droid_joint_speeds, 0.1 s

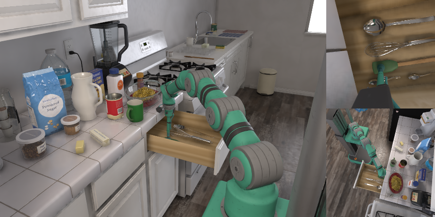R joints 44 65 2 53 -17 69 26, 592 -508 740, 3 0 -100, -100 0 -3, 0. Torso joints 527. Camera 1 684 1553, 42 -81 -42, -89 -45 -2

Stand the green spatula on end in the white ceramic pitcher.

[0.03, -0.16, 0.03, 0.14, 0.01, -0.02, -0.02, 1.00, 0.000]
